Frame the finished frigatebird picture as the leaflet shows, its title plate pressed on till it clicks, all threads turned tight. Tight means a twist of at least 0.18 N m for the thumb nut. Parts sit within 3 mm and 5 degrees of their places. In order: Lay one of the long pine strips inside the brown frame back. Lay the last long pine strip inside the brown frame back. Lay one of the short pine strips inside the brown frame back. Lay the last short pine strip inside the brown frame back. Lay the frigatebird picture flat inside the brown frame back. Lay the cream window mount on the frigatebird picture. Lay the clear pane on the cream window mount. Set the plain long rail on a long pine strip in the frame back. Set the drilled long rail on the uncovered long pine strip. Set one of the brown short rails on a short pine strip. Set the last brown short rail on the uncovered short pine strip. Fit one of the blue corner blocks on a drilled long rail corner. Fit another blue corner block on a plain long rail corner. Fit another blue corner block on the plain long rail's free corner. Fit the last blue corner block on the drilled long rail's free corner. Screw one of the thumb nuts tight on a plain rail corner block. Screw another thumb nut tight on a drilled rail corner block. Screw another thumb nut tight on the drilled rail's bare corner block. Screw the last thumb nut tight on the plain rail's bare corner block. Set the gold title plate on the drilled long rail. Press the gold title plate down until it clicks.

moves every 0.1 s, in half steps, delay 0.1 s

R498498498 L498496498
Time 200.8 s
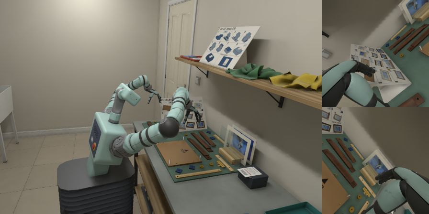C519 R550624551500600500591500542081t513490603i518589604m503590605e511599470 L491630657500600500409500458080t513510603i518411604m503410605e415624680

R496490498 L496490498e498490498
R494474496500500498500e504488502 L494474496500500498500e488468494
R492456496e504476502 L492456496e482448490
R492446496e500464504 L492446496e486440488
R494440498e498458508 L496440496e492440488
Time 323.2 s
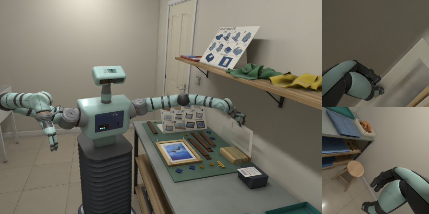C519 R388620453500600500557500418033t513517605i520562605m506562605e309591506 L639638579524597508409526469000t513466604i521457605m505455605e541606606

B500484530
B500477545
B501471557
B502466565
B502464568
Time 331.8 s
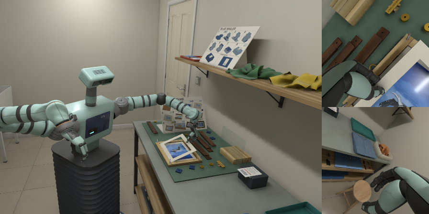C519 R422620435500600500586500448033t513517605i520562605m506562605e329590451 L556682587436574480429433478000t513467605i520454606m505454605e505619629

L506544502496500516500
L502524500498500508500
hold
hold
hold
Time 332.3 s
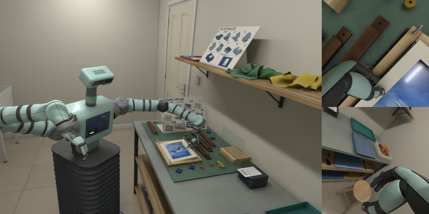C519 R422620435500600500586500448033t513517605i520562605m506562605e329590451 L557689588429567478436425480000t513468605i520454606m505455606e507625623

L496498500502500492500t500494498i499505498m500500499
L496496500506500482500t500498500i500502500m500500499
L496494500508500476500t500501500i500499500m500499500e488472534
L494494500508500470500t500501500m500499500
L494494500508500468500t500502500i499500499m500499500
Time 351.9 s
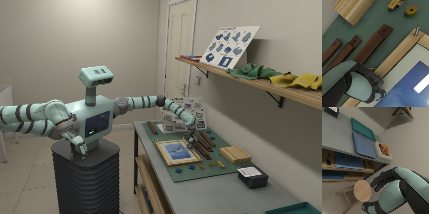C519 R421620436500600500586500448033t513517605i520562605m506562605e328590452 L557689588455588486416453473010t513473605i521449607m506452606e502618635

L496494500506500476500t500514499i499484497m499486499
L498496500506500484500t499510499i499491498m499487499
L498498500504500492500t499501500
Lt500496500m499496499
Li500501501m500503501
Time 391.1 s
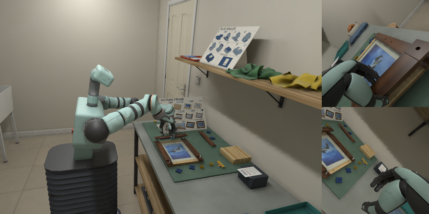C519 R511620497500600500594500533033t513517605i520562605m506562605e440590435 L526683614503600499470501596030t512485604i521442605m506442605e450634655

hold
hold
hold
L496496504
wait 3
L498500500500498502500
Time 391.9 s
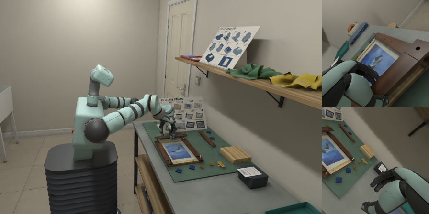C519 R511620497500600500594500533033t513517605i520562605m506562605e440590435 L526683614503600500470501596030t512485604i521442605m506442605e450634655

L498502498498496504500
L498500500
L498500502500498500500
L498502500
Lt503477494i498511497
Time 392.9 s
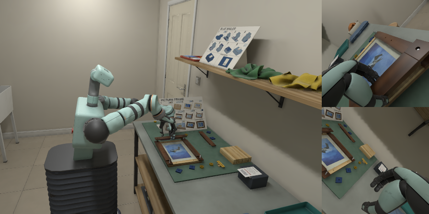C519 R511620497500600500594500533033t513517605i520562605m506562605e440590435 L526685614501600499468501595030t512484604i520442605m506441605e450635654

L496496494
L496496498
L494496502
L494498504
L496498506
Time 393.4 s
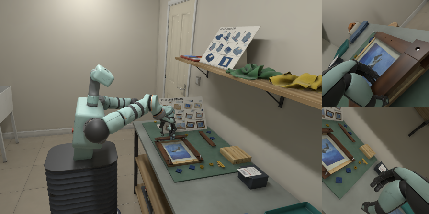C519 R511620497500600500594500533033t513517605i520562605m506562605e440590435 L526685614501600499468501595030t512484604i520442605m506441605e450635654

L498500504
L498500500
hold
hold
hold
L498504502500500502500
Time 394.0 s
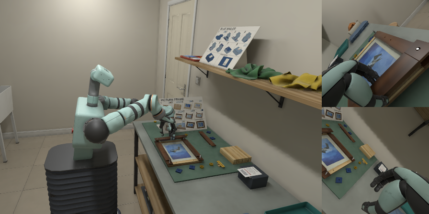C519 R511620497500600500594500533033t513517605i520562605m506562605e440590435 L526686614501600499468501595030t512484604i520442605m506441605e450635654

L496514502498500504500e506504486
L496520502
L498520502t503483496i499509498m500509497
L496514502t501494499i500503499m500503499
Lt500501500i500499500m500499500
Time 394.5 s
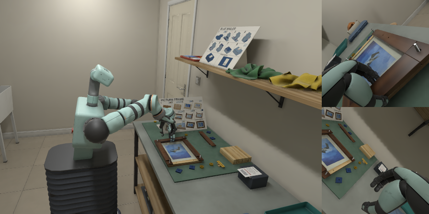C519 R511620497500600500594500533033t513517605i520562605m506562605e440590435 L526690614499600498468502595031t512485604i520442605m506441605e451637652

Lt500501500m500499500
Lt500502500i500498500m500498500
Lt500502500i500498500m500498500
Lt500505500i500493500m500494500
Lt500503500m500494500
hold
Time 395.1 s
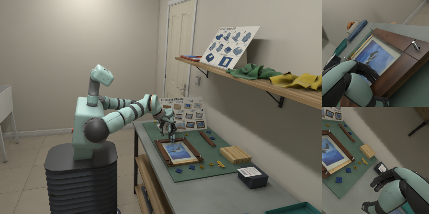C519 R511620497500600500594500533033t513517605i520562605m506562605e440590435 L526691614499600498468502595042t512490604i520434605m506435605e451637652

Lt501500500
Lt501499500
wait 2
L498478500
L498460500
L496446502
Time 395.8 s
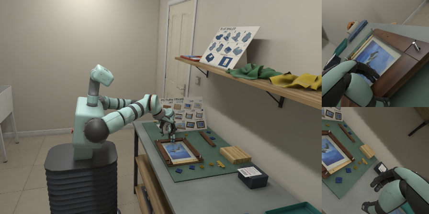C519 R511620497500600500594500533033t513517605i520562605m506562605e440590435 L526688614499600498468502595044t513489604i520433605m506433605e451635653

L496438502
L496446500
L498460502
L498476502
hold
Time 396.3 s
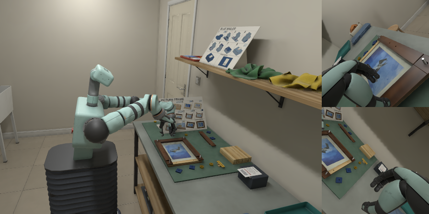C519 R511620497500600500594500533033t513517605i520562605m506562605e440590435 L526676614499600498468501595044t513489604i520433605m506433605e451630654

hold
hold
B502500497
B506498486
B513496470
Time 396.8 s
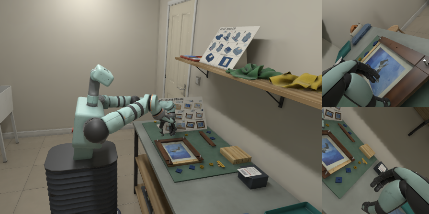C519 R511620495500600500595500532033t513517605i520562605m506562605e439590434 L528675612500600498470502595044t513489604i520433605m506433605e454629653

B519494455
B525493444
B528492436
B530491431
B530490430
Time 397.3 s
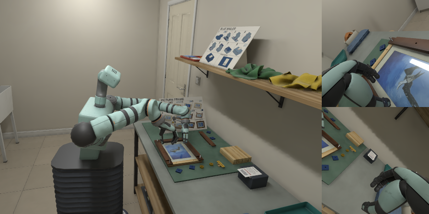C519 R511620469500600500599500511033t513517605i520562605m506562605e427590425 L553676580499600498491502600044t513489604i520433605m506433605e488630636

B528491434
B524492442
B520494453
B515496466
B508498481
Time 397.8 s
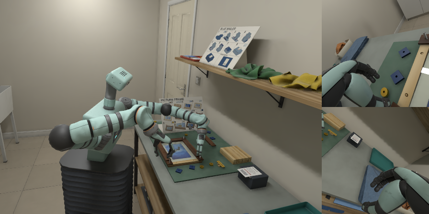C519 R505620445500600500600500491033t513517605i520562605m506562605e413590419 L568675545498600499511501599044t513489604i520433605m506433605e516629614

hold
hold
hold
hold
hold
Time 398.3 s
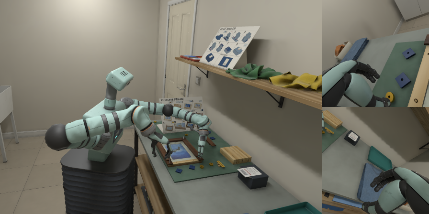C519 R504620445500600500599500490033t513517605i520562605m506562605e413590419 L568675544499600499512502599044t513489604i520433605m506433605e517629612

hold
hold
hold
L502496520500490500500t500501500i500499500m499499500
L509500536500480500500
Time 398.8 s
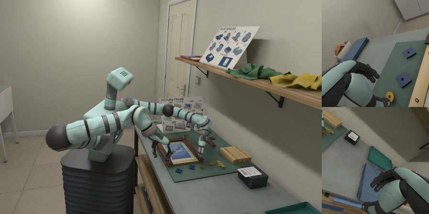C519 R504620444500600500599500490033t513517605i520562605m506562605e413590419 L568675545498600499509501600044t513489604i520433605m506432605e517629614

L513502552500472500500
L517502560500466500500
L517500564500464500500
L517500564500464500500
L517500564500464500500
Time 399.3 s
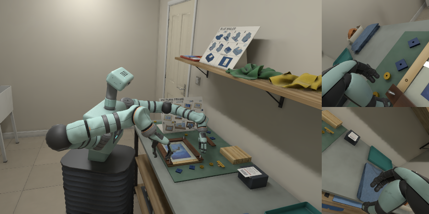C519 R504620444500600500599500490033t513517605i520562605m506562605e413590419 L573676561499600498478501598045t513490604i520432605m505432605e513629628

L517500562500464500500
L517500562500464500500e483484538
L519500564502466498500
L519500564502466498500
L517500562500464500500
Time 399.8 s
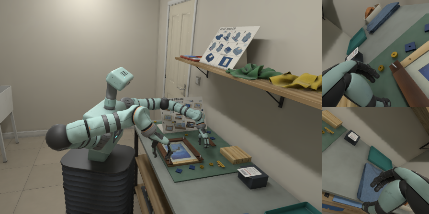C519 R504620444500600500599500490033t513517605i520562605m506562605e413590419 L579677578500600499447501585045t513490604i520432605m505432605e508625639

L519500562500464500500
L519500562500464500500
L519500562500464500500
L517500562502464500500
L517500562502464500500
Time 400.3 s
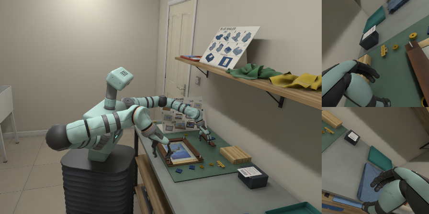C519 R504620444500600500599500490033t513517605i520562605m506562605e413590419 L585678595500600499421500562045t513490604i520432605m505432605e504622646

L517498560500464498500
L517500560500464498500e496486508
L519500562502464500500
L519500562502464500500
L517500562500464500500
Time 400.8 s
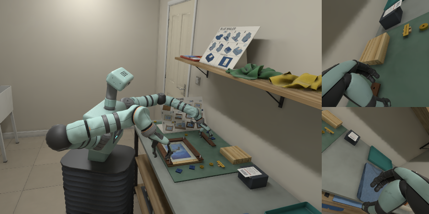C519 R504620444500600500599500490033t513517605i520562605m506562605e413590419 L590679612500600499405500532045t513490604i520432605m505432605e502619649

L517500562500464500500
L517500562502464500500
L519500562502464500500
L519500560502464500500
L517500560502464500500
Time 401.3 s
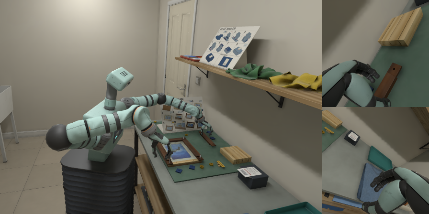C519 R504620445500600500599500490033t513517605i520562605m506562605e413590419 L596680629500600499400500498045t513490604i520432605m505432605e503619648

L517500558502466498500
L513498548500472498500
L510498534500480500500
L504498518502490500500
hold
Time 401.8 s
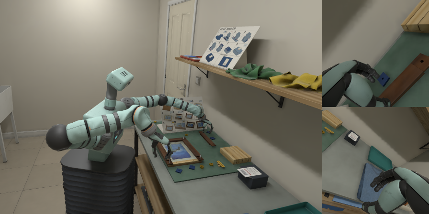C519 R504620445500600500599500490033t513517605i520562605m506562605e413590419 L600680640500600500403500475045t513490604i520432605m505432605e505621645

hold
hold
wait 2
L498496496
hold
hold
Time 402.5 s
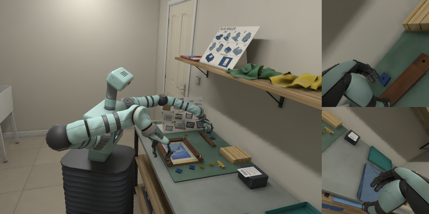C519 R504620445500600500599500490033t513517605i520562605m506562605e413590419 L600680640500600500403500475045t513490604i520432605m505432605e505621645

L496498500
hold
L498506500
L502524500
R498498500 L504534500
L502530500
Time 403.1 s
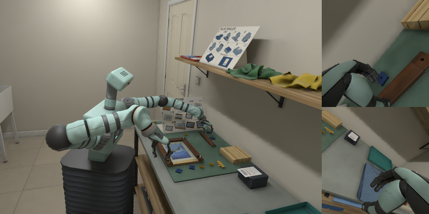C519 R504620445500600500599500490033t513517605i520562605m506562605e413590419 L600685640500600500403500476045t513490604i520432605m505432605e506624644

L498522500e508512488
L496520500e506510488
L496518500e506514490
L496522500e506516490
L498522500
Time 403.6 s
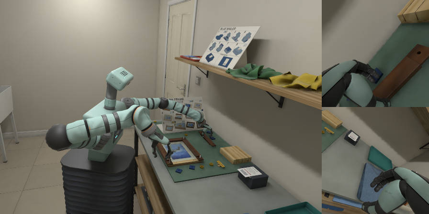C519 R504620445500600500599500490033t513517605i520562605m506562605e413590419 L600692640500600500403500476045t513490604i520432605m505432605e507627642

L498520500
L498514500
hold
hold
L496500500
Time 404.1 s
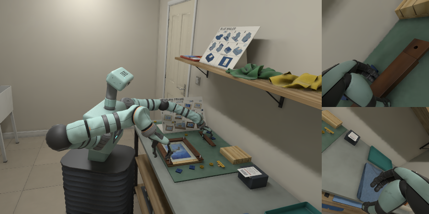C519 R504620444500600500599500490033t513517605i520562605m506562605e413590419 L601696640500600500403500475045t513490604i520431605m505432605e507629641

hold
Lt500495500i500505500m500504500
hold
Lt500495500m500505500
Lt500495500i500505500m500504500
Li500505500m500504500
Lt500496500i500505500m500504500
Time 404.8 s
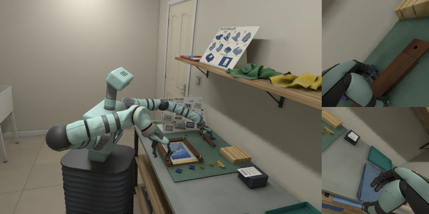C519 R504620444500600500599500490033t513517605i520562605m506562605e413590419 L600696640500600500403500475037t513486605i520436605m505437605e507629641

Lt500495500i500506500m500504500
Lt500500499i500506500m500499500
Li500504500
Lt501491499i499504499m500504499
Lt501482497i499508498m500508498
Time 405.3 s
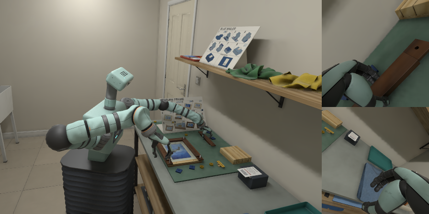C519 R504620444500600500599500490033t513517605i520562605m506562605e413590419 L601695640501600500403501475034t513486604i521440606m505439605e507629641

Lt502476495i498511497m500511497
Li498512497
Li498513497m500511497
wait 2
L496470500
L496436500
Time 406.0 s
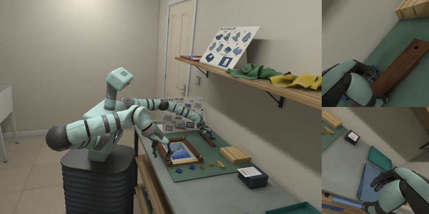C519 R504620444500600500599500490033t513517605i520562605m506562605e413590419 L601694639500600500403500476030t513483605i520440605m505440605e507628641

L498406502498498500500
L494398496498502500500
L482428466500514500500
L471470438500528500500
L461492425500536500500e488482518
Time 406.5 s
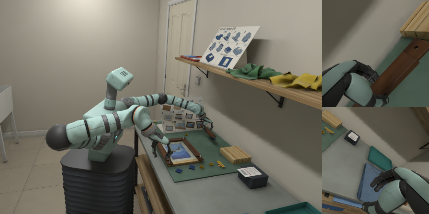C519 R504620444500600500599500490033t513517605i520562605m506562605e413590419 L597675633500600500401500485030t513483605i520440605m505440605e503617647

L453498421500538500500
L449498421500538502500
L449498419498538502500
L449498419498538500500
L449500421498540500500
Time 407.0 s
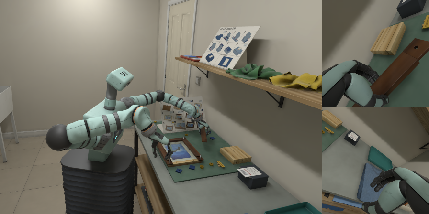C519 R504620445500600500599500490033t513517605i520562605m506562605e413590419 L585675611501600500402501521030t513483605i520440605m505440605e499614652

L449500419500540502500
L449500419500538502500
L449500419498538500500
L449498419498540500500e510500488
L449498419498540502500
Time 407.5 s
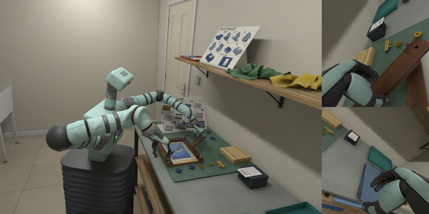C519 R504620444500600500599500490033t513517605i520562605m506562605e413590419 L572676589501600500416500555030t513483605i520440605m505440605e500614651

L451498421498538502500
L451500421500538500500
L449498421500538500500
L449498421498538500500
L451496421498538500500
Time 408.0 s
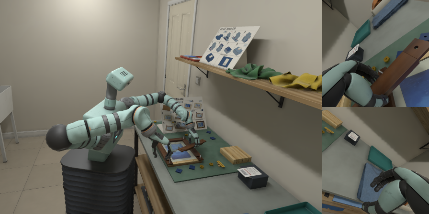C519 R504620444500600500599500490033t513517605i520562605m506562605e413590419 L559676567500600500441500581030t513483605i520440605m505440605e504616646

L451498423500538502500
L451498425500536502500
L459496437498530500500
L471496456498522500500e514504474
L482498480500512500500
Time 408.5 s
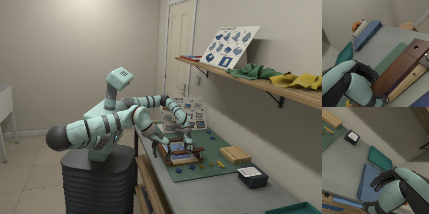C519 R504620444500600500599500490033t513517605i520562605m506562605e413590419 L548676549500600500468500595030t513483605i520440605m505440605e510619637

hold
L498496502
hold
hold
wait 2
L500498504
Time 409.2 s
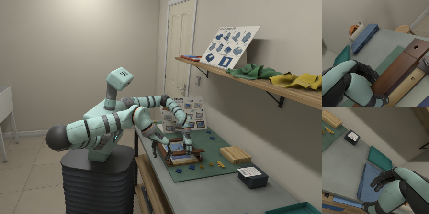C519 R504620444500600500599500490033t513517605i520562605m506562605e413590419 L547676548500600500470500595030t513483605i520440605m505440605e510619636

Lt501478494i499511497m499511496
hold
hold
L496510500500502498500
L496524500498502498500
L496528500498500498500
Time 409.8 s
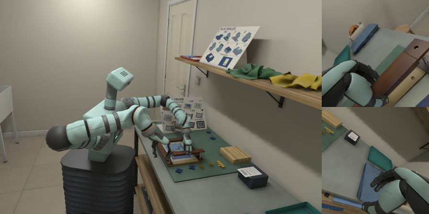C519 R504620444500600500599500490033t513517605i520562605m506562605e413590419 L547678549500600500470500595030t512483605i520440605m505440605e510621636

L496522502498500496500
L496512502
hold
hold
hold
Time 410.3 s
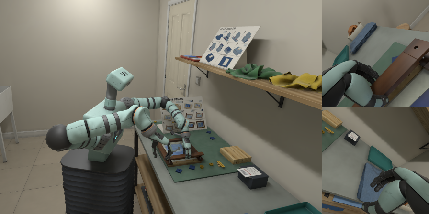C519 R504620444500600500599500490033t513517605i520562605m506562605e413590419 L547683549502600499470502595030t512483605i520440605m505440605e510623636

L498498502
L498500502502500502500
L498500502
L498500500
L498502500
L498502502
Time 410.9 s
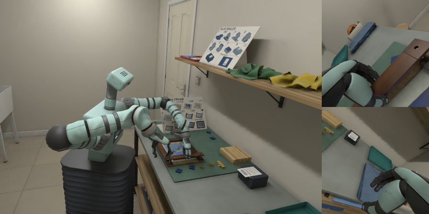C519 R504620444500600500599500490033t513517605i520562605m506562605e413590419 L547683548501600500470501595030t512483605i520440605m505440605e510623636

L498500506
L498498508
L498496504
L500496498
L500498492
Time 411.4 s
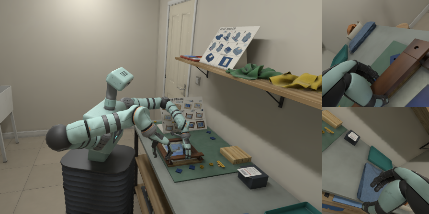C519 R504620444500600500599500490033t513517605i520562605m506562605e413590419 L547684549501600500470501595030t512483605i520440605m505440605e510624636

L498498492
L496496500
L494498506
L496500508
L498498506
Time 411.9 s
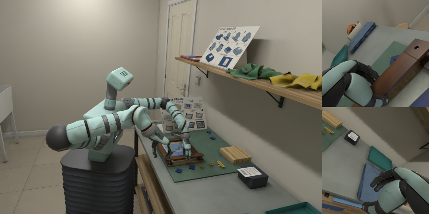C519 R504620444500600500599500490033t513517605i520562605m506562605e413590419 L547684549501600500470501595030t512484604i520441605m505441605e510624636

L500498504
L500500502
hold
hold
hold
